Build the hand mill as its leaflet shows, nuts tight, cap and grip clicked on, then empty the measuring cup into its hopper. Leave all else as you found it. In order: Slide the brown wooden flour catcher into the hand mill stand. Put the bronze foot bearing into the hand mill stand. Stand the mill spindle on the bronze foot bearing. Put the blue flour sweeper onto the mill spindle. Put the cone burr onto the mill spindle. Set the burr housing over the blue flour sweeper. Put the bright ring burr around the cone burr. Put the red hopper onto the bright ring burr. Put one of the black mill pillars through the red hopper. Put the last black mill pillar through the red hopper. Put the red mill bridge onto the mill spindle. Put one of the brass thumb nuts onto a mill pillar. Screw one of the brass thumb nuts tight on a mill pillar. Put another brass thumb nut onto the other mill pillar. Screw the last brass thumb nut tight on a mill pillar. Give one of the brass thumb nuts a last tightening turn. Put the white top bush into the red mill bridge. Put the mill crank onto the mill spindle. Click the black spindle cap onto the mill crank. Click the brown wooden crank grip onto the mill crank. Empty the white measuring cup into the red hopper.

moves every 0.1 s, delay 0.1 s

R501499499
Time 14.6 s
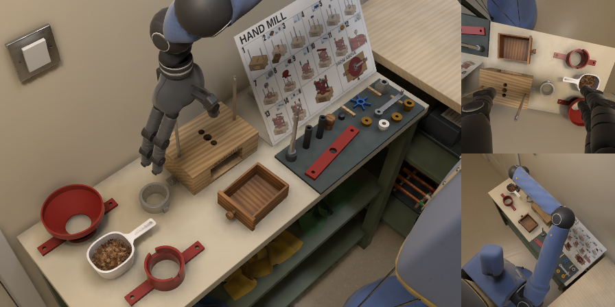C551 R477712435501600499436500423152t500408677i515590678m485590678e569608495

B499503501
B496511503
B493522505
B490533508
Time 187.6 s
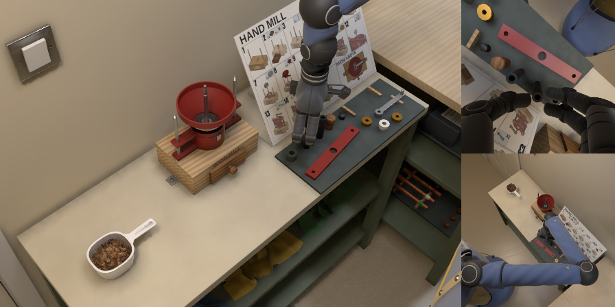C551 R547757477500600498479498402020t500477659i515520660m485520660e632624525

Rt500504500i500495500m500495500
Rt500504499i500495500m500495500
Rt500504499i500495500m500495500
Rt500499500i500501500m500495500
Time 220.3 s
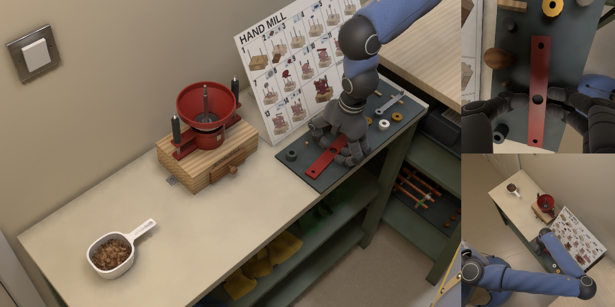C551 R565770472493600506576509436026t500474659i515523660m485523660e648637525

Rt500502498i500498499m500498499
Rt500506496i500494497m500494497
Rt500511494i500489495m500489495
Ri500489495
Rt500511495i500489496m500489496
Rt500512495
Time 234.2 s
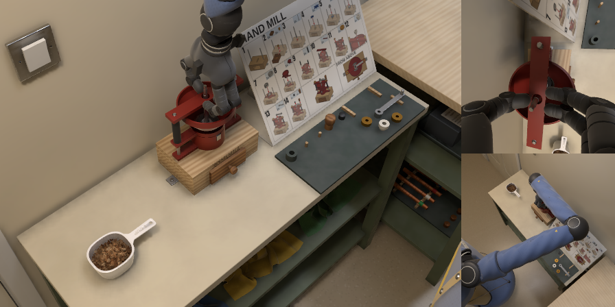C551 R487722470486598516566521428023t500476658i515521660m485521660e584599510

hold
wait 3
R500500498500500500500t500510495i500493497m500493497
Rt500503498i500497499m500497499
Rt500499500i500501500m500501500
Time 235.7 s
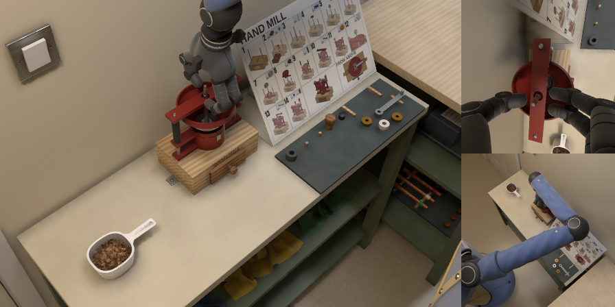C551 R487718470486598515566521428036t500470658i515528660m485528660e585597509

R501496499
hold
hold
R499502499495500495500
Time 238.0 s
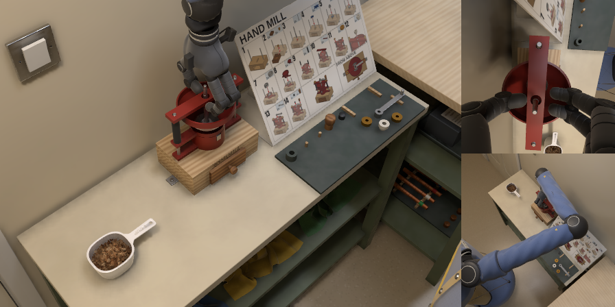C551 R487723470500600500567500426037t500470658i515529660m485529660e582601509

hold
hold
R501499498
R502499498
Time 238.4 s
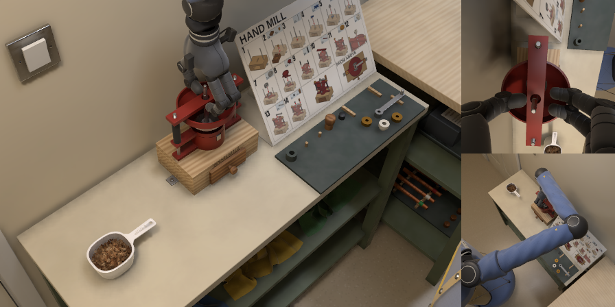C551 R487722469500600500567500426037t500470658i515529660m485529660e582601509

hold
R501498498
hold
Rt500501500
hold
R499498499
R498497500
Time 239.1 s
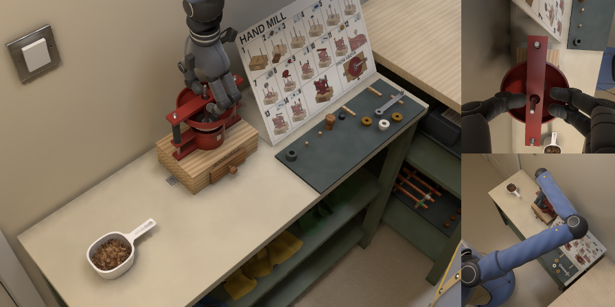C551 R488722469500600500567500426037t500470659i515529660m485529660e582601509

R499493500t500500501
R500487500t500499500
R502476500e503476494
R507468502500502500500e508467493
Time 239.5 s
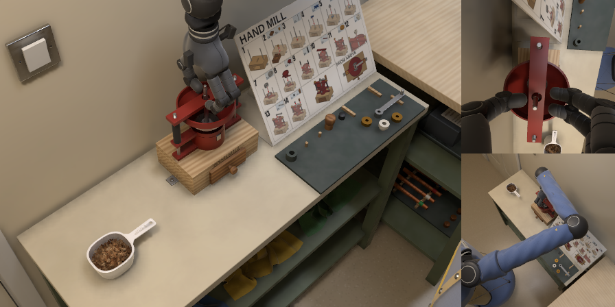C551 R487720470500600500567500426036t500470659i515529660m485529660e582600509

R524470508500507500500e527479505
R544483515500513500500e545497517
R554500518500516500500e551509521
R555512517500517500500e550515520
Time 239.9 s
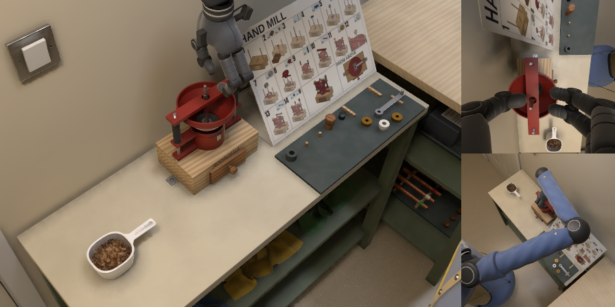C551 R497710473500600501559501420037t500469659i515529660m485529660e594590511

R553521514499516499500e547520518
R552525513500514499500e545522516
R551528511500513499500e544524514
R549529511500512499500e545526513
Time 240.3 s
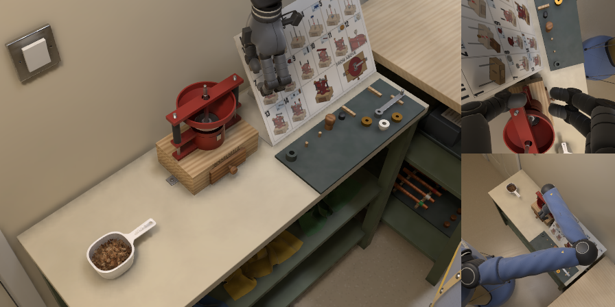C551 R520718481500600500539500408037t500469659i515529660m485529660e616597519

R546529510500511499500e544525511
R543528509500511500500e541526508
R543529508500511500500e544530507
R546531509500511500500e546529504
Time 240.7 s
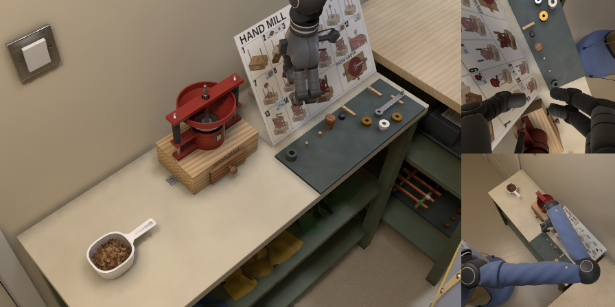C551 R541731485500600500522500402037t500469659i515529660m485529660e635608523

R548532510500511500500
R548531510500511500500
R549532511501512499500
R550531511501512500500
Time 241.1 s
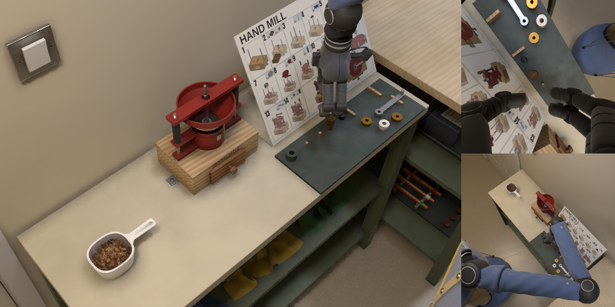C551 R561745490500600500505500400037t500469659i515529660m485529660e655619524

R549528510500511500500
R547524510500510500500
R538519508500507500500
R526512506
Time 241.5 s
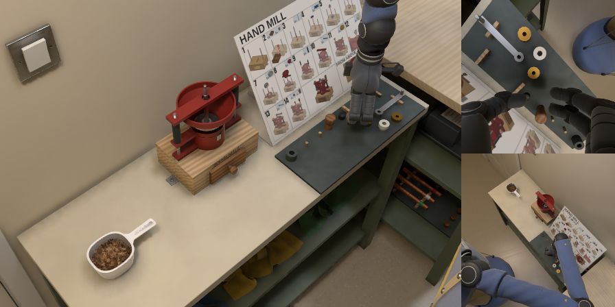C551 R582758495500600500489500401037t500469659i515529660m485529660e677630520

R515506503
hold
R501499499
hold
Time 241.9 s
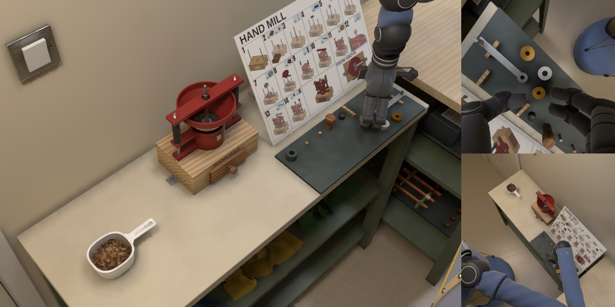C551 R590762497500600500486500401037t500469659i515529660m485529660e686633517

hold
R501507499
R500515499501500500500
R500517499
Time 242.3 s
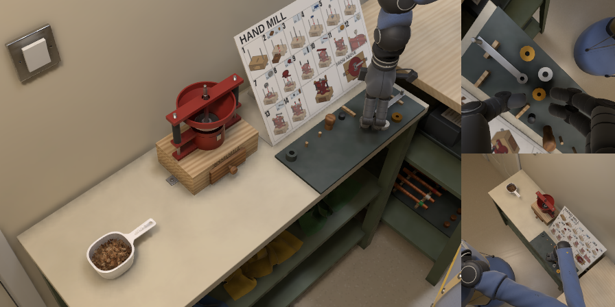C551 R590764497500600500486500401037t500469659i515529660m485529660e686633517

R500514499
R500507499
Re505511499
hold
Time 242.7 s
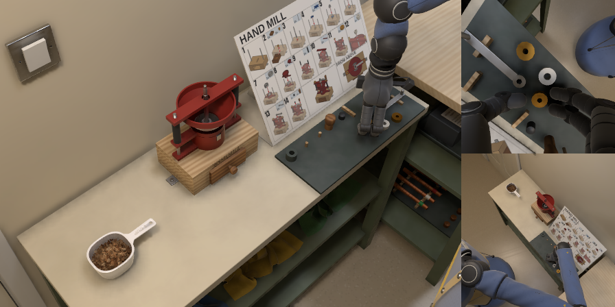C551 R590770497500600500486500401037t500469659i515529660m485529660e683634518

hold
hold
R500499499
Re503508498
R500500499
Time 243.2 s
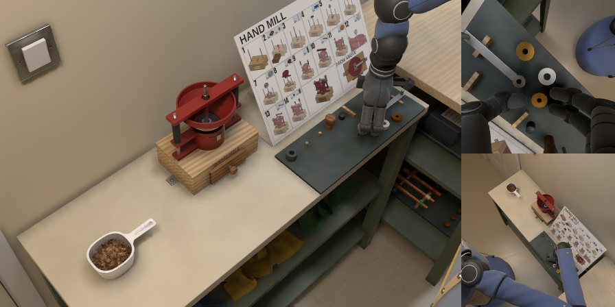C551 R590770497500600500486500401037t500469659i515529660m485529660e683635518

hold
R500500499
hold
R500500498
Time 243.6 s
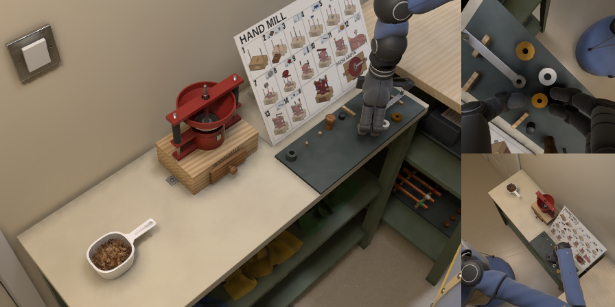C551 R590770497500600500486500401037t500469659i515529660m485529660e683636518

R500501498
R501501499
hold
R500498499
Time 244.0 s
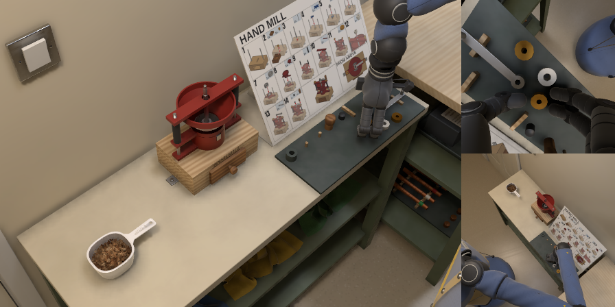C551 R590771497500600500486500401037t500469659i515529660m485529660e683636518

Ri500501500
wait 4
Rt500505500i500495500m500495500
R501499499
Ri500495500
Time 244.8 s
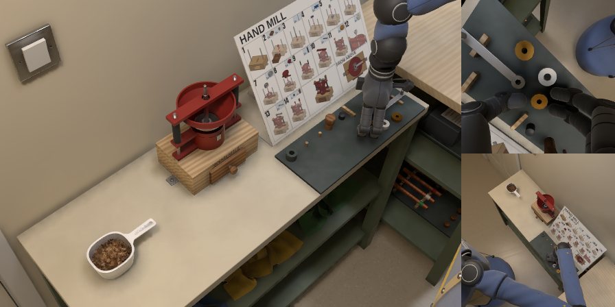C551 R590771497500600500486500401036t500470658i515529660m485528660e683636518

Rt500503500i500495500m500496500
Ri500495500m500496500
Rt500503500i500495500m500496500
Rt500503500i500495500m500496500
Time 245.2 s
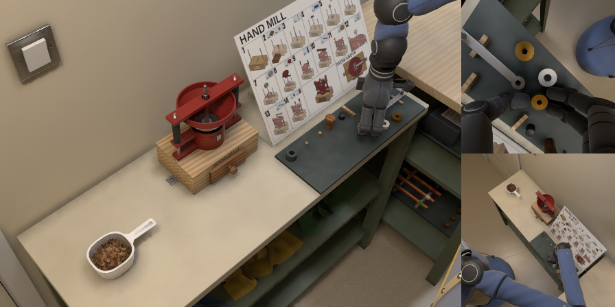C551 R590771497500600500486500401025t500475659i515522660m485522660e683636518

Rt500504500i500495500m500495500
Rt500499500i500495500m500501500
Rt500500499i500499500m500499500
Rt500504497i500498498m500497498
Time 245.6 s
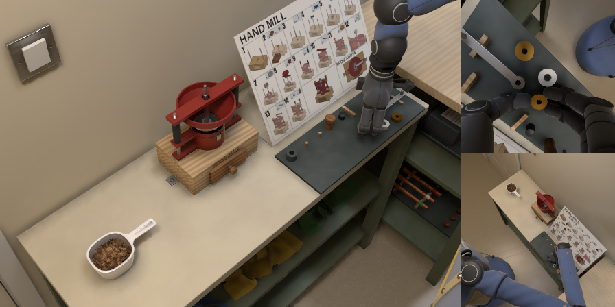C551 R590771497500600500486500401019t500477659i515517660m485520660e683636518

Rt500507497i500497498m500495498
hold
Ri500496498m500495498
hold
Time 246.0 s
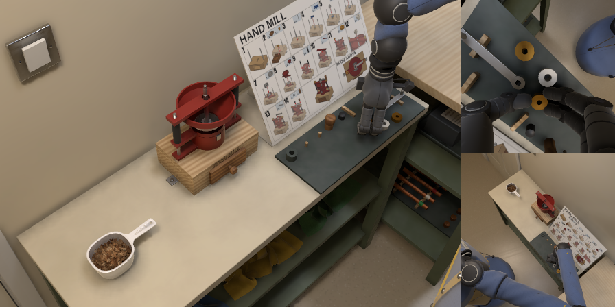C551 R590771497500600500486500401017t500479658i515517660m485519660e683636518

hold
Rt500505498i500495498
hold
hold
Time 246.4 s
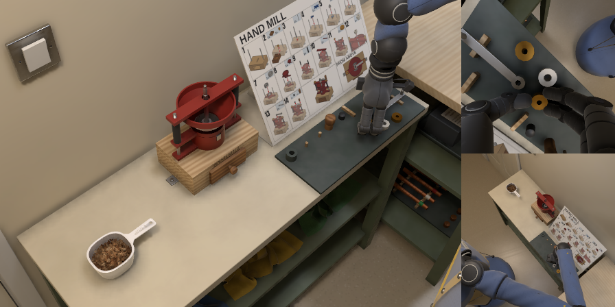C551 R590771497500600500486500401017t500479658i515517659m485519660e683636518

hold
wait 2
R495489497500499500500
R489479494500498500500
R475474487500495500500m500494498
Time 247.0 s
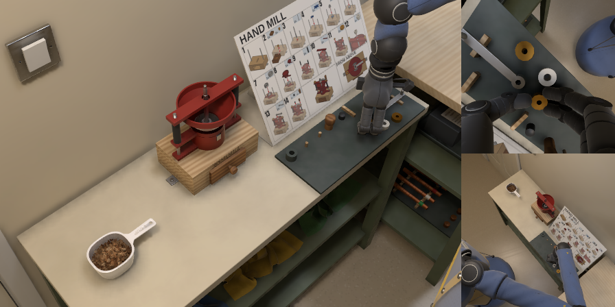C551 R589770497500600500487500401017t500479658i515516659m485519660e683636518

R462473482500491499500
R454471480500487499500t500506498e448485512
R453468479500485500500t500505498m500495498e449482509
R454466479500484500500
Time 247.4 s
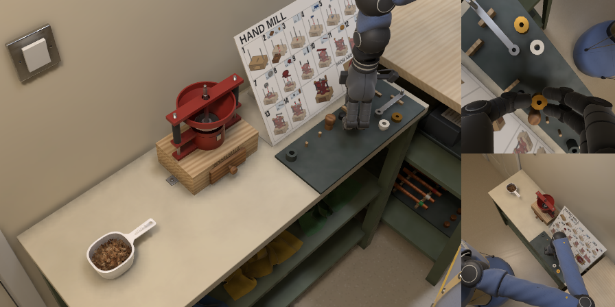C551 R574759491500600500499500400017t500479658i515516659m485519660e668631522

R455465480500485500500i500496499
R455465481500485500500
R455465482500485500500
R454465482499485500500e455476498
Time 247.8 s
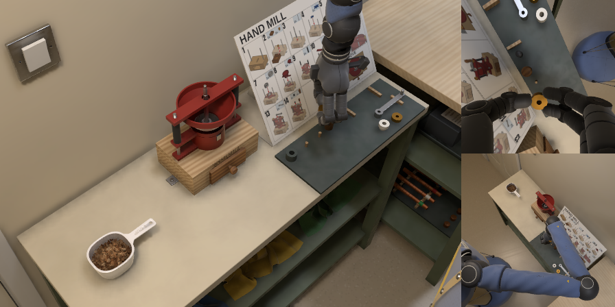C551 R555744483500600501522501403017t500479658i515516660m485519660e646623525

R454465482499485499500
R454465482500485500500
R454466481500485500500
R454466482500485500500
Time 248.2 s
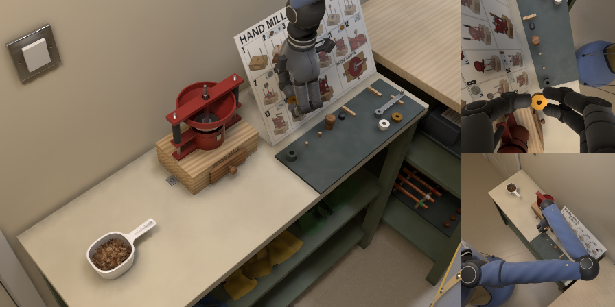C551 R534730476500600500544500410017t500479658i515516660m485519660e625612523

R452467482500484500500e456479488
R452470482500484500500e455479485
R450471482500484500500i500495498e456477483
R449474482500484501500t500506497i500495497m500494497e454460474
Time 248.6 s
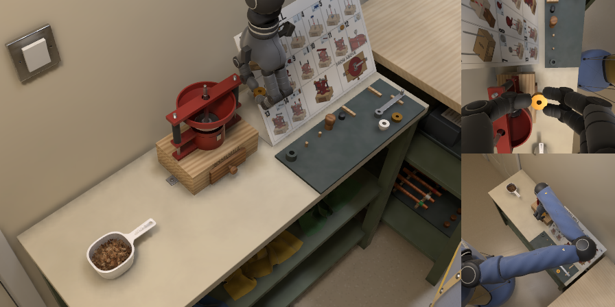C551 R514717469501600500564499423017t500479658i515516660m485519660e605603518

R448478482500483501500e454452468
R446482482500482501500t500507497i500494497m500493497e454467469
R446487482500482501500t500508497
R449495484500485501500i500494497m500492497
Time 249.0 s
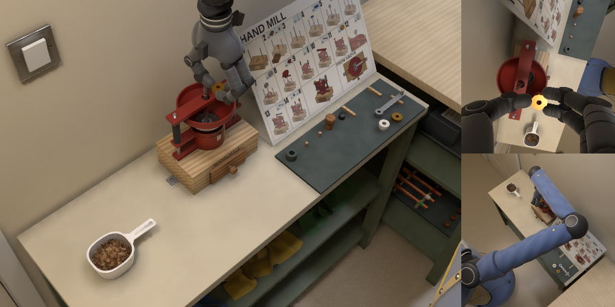C551 R491707461501600500581499442016t500479658i515516659m485519660e584586505

R454502486501489501500
R469508489501494501500
R484510493
R495506497
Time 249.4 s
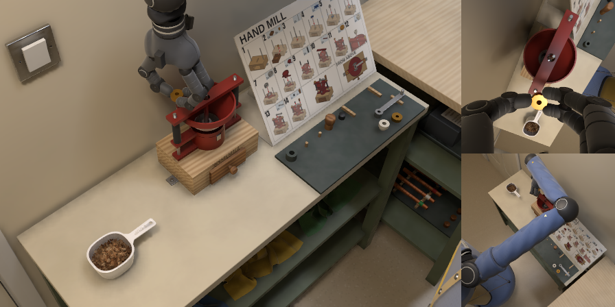C551 R472708456501600500590499457016t500479658i515516659m485518660e566586495

hold
hold
hold
hold
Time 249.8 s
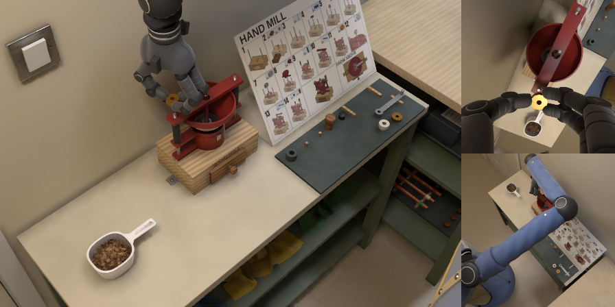C551 R470710455500600500590500457016t500479658i515516659m485518660e565587495

hold
hold
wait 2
R501504499
R501510500
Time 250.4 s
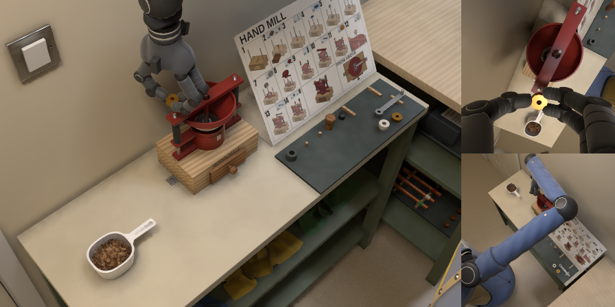C551 R470710455500600500590500457016t500479658i515516659m485518660e565587495

R501512501
R501510501e497507501
R501509500e497506500
R501507499e497506500
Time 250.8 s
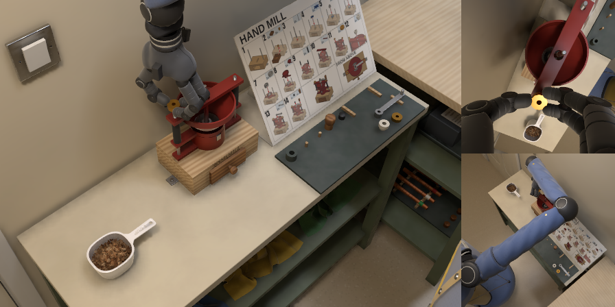C551 R470716456500600500590500456016t500479658i515516659m485518660e564590496

R501504498
hold
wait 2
R500499499
R500500499
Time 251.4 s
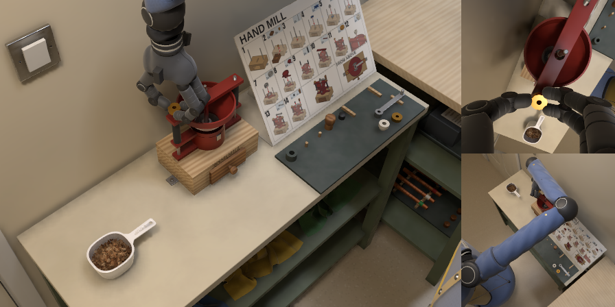C551 R470718456500600500590500456016t500479658i515516659m485518660e564591496

R500500499
R500500499
R500500498
R500500498
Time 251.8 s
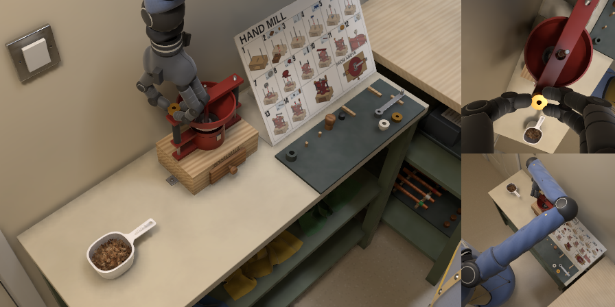C551 R470718456500600500590500456016t500479658i515516659m485518660e564591496

R500500498
R501500499
R501500499
R500500499
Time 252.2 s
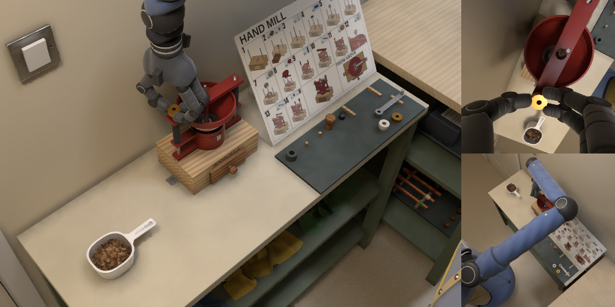C551 R470719456500600500590500456016t500479658i515516659m485518660e564592496

R500501499
hold
R500498499
R500497499
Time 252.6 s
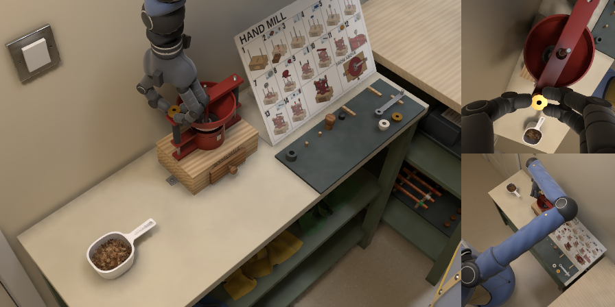C551 R470720456500600500590500457016t500479658i515516659m485519660e563592496

hold
hold
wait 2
R501497500500508500500
R501497500500517500500
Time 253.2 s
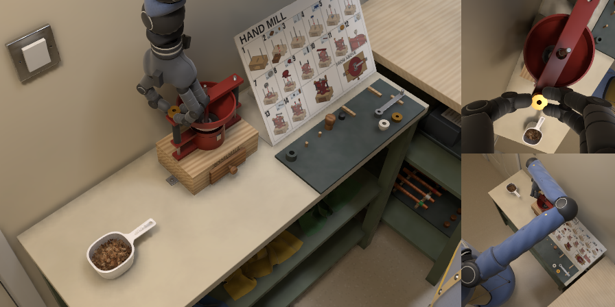C551 R470720456500600500590500456016t500479659i515516659m485519660e563592496

R501497500500527500500
R501498499500534500500
R502498499500541500500e501512505
R502497499500545500500
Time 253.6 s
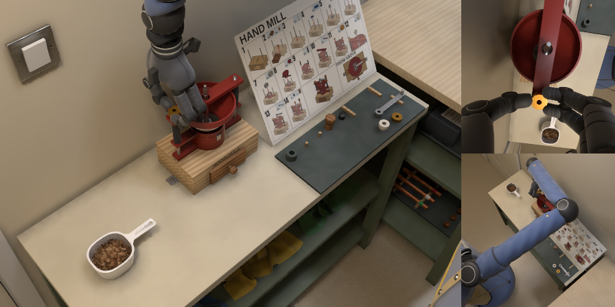C551 R471720456500600500569500427016t500479659i515516659m485519660e564596498

R502498499500547500500
R502498499500547500500e501514505
R502497499500547500500
R502498498500547500500
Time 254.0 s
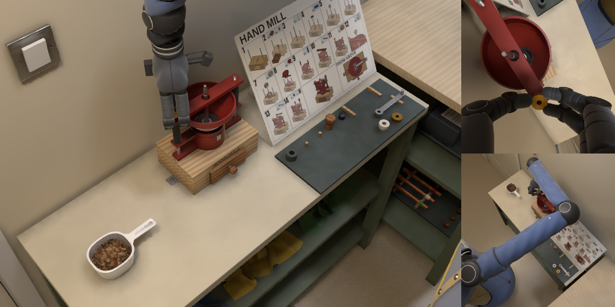C551 R471720456501600500508500400016t500479659i515516659m485519660e565601500

R502498498500547501500e501513504
R502498498501544501500
R502498498500528500500
Ri500495498m500491495
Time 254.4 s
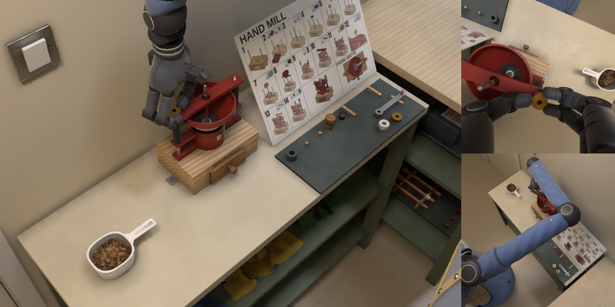C551 R471720456500600500443500418016t500479659i515516659m485519660e565606501

R501498499500502500500
hold
hold
R500499500500499500500t500506497i500496498m500493497e498498498
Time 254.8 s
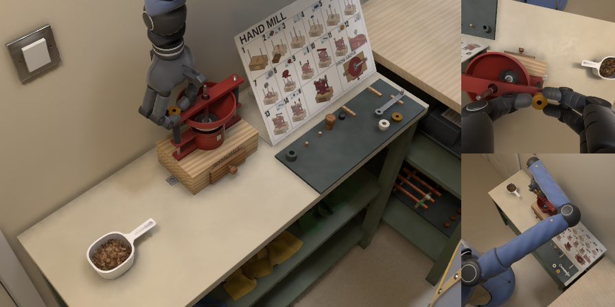C551 R471720456500600500436500423016t500479659i515516660m485519660e565606502

R500499500500498500500t500502499i500498499m500497499e498494497
R500499500500496500500t500499500i500501500m500501500e499495498
R500499500500493500500t500498500i500502500m500502500e499498499
R500499500500487500500t500497500i500503500m500503500
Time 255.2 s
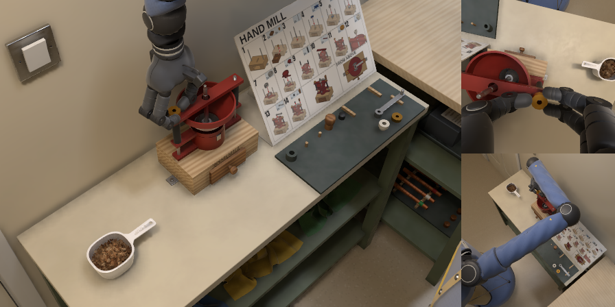C551 R471720456501600500438500421017t500479659i515517660m485520660e565604501

R499499500500480500500t500496500i500504500m500504500
R499499499500468500500i500506500m500504500e499493497
R499499499500457500500i500506500
R500498498500451500500m500501500
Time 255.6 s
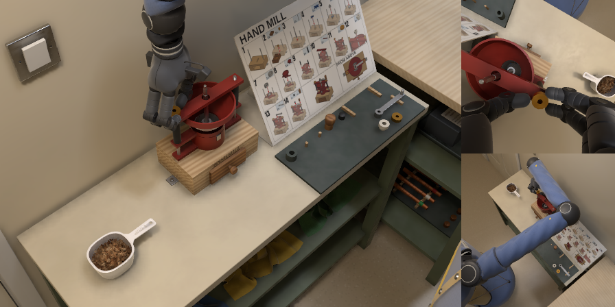C551 R471720456501600500466500406026t500475659i515522660m485524660e565602500

R500498498500451500500i500501500e498488495
R499498498500451500500i500499500m500499500
R499498498500450500500t500501500
R499498498500451500500e497487493
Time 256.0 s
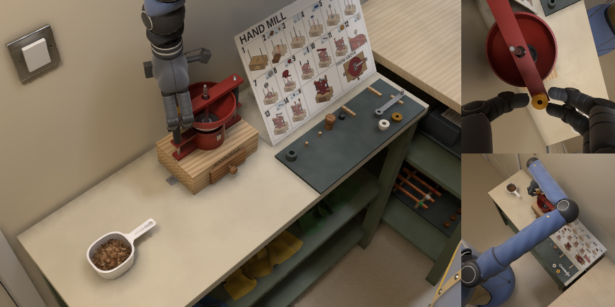C551 R470720456501600500537500407029t500474659i515525660m485525660e564596497

R500499498500451500500
R500498497500451500500
R500498497500451500500e496487492
R501499498500451500500
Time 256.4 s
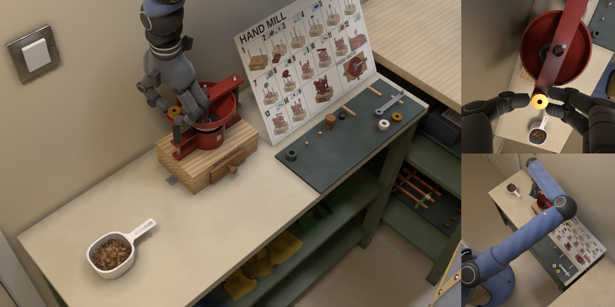C551 R470720456501600500590499457027t500475659i515524660m485524660e563590494

R500498498500451500500
R501499497500450500500e496486491
R501498498500450500500
R501498498500451500500
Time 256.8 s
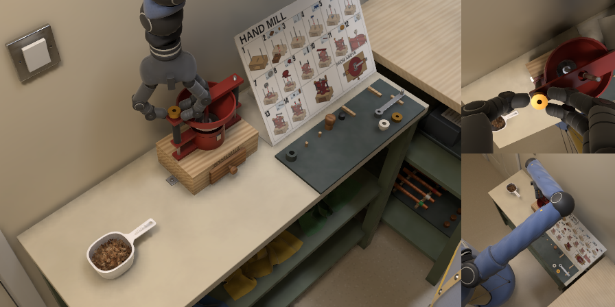C551 R470720455501600500596499529027t500475659i515524660m485524660e561583490

R501498498500451500500e496486489
R501498498500450500500
R501498498500449500500
R501498499500449500500e496485487
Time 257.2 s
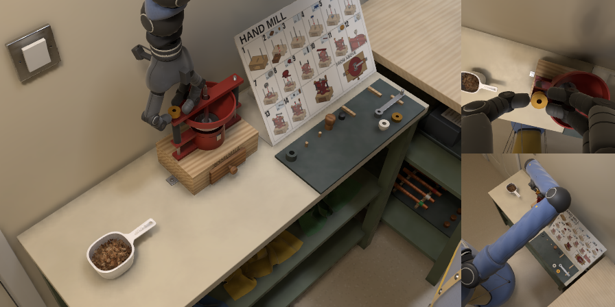C551 R470720455501600500550500587027t500475659i515524660m485524660e560576485

R502499499500449500500
R501498498500460500500
R501498498500480500500
hold
